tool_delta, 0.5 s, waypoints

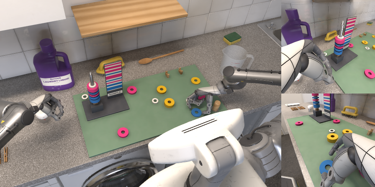R 295 1020 742, -29 82 -50, -87 -1 49, 34, tips 14 16 125, 16 85 126, 7 47 80, -11 43 71. L -292 870 607, 58 82 1, 1 0 -100, 0, tips 18 -43 122, 20 -56 124, 7 -47 73, -10 -44 65. Camera 1054, 2 77 64, 100 -3 0

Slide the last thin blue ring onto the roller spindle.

R491498511500500500491t501505497i501491497m500501499r500500499 L500500500500500500501t500498499i500503499m500500501r500500501
